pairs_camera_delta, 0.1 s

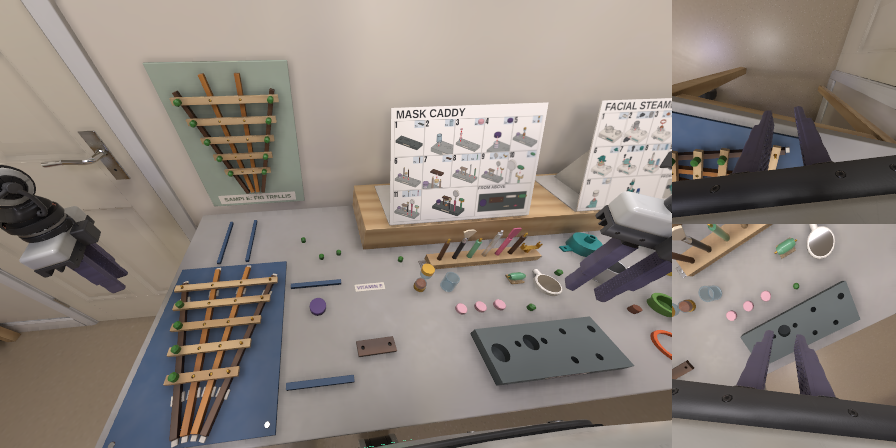R 430 107 382, 0 70 71, 86 36 -36, 30. L -495 126 507, 1 70 71, -46 -63 63, 30. Base. Head -7 45. Camera 543, 0 -71 -71

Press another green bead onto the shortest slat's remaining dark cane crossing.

R: position x=+0 y=+0 z=+0 | L: position x=+58 y=-19 z=+21 rotation rx=+0.5 ry=+0.7 rz=-0.7 | base forward=+0 left=+0 turn_left=+0.0
